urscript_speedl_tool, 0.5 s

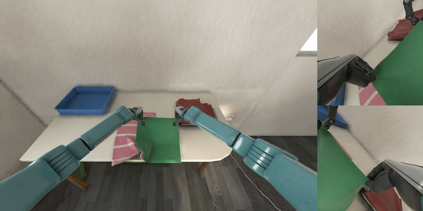R 123 577 510, -3 98 18, -17 -18 97, 0, tips 15 47 121, 21 55 126, 6 54 124. L -119 575 510, 3 98 17, -17 18 -97, 0, tips 17 -45 122, 22 -55 126, 6 -52 123. Base. Head 0 42. Camera 712, 0 67 74, 100 0 0

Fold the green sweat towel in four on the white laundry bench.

speedl(in_tool([0.017, -0.055, -0.020, -0.21, 0.00, 0.00]), a=5) # right
rq_move(255) # right
set_thumb([0.000, 0.000, 0.000]) # right
set_index([0.000, 0.000, 0.000]) # right
set_middle([0.000, 0.000, 0.000]) # right
speedl(in_tool([0.004, 0.056, -0.029, 0.21, 0.00, 0.00]), a=5) # left
rq_move(255) # left
set_thumb([0.000, 0.000, 0.000]) # left
set_index([0.000, 0.000, 0.000]) # left
set_middle([0.000, 0.000, 0.000]) # left
set_base([0.000, 0.000, 0.000])
set_head([0.00, 0.00])
